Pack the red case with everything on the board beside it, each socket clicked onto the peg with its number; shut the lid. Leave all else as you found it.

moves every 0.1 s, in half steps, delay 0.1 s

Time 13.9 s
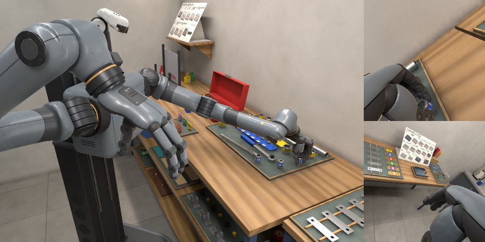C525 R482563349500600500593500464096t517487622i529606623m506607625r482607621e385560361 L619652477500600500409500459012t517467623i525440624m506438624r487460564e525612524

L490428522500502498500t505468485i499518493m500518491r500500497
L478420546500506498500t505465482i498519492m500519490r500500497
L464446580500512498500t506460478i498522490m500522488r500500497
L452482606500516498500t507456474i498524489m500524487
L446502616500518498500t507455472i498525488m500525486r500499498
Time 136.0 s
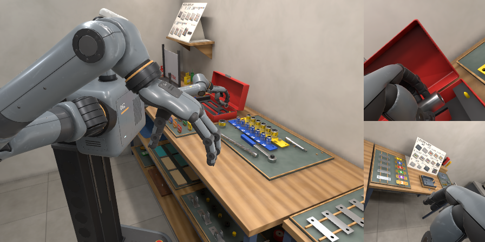C525 R497562357500600500597500475096t517487622i529606623m506607625r482607621e399560357 L560645620529595512414531461022t517471623i525433625m506433624r487458557e439625587

hold
hold
R498500498
R498500500
hold
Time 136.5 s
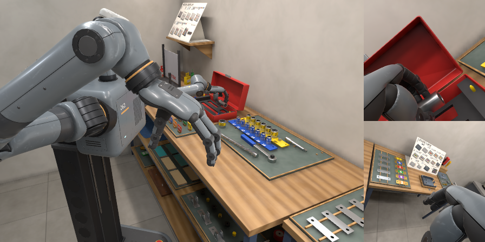C525 R497563356500600500597500475096t517487622i529606623m506607625r482607621e399560357 L559645622531594513413534464022t517471623i525433625m506433624r487458557e437624588

hold
L500500498
hold
hold
hold
L502518500498498498500
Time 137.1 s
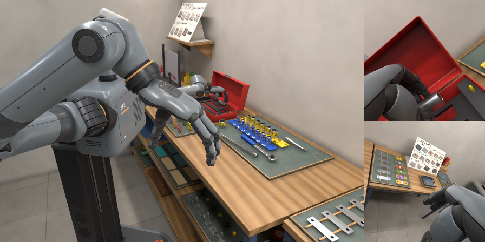C525 R497563357500600500597500475096t517487622i529606623m506607625r482607621e399560357 L559646622531594513413534464022t517471623i525433625m506433624r487458557e437624587

L502536500498496496500
L500544500498498498500
L500540500t504476492i499515495m500513495r500499500
L500524498
L500508500t503481494i499511496m500510496
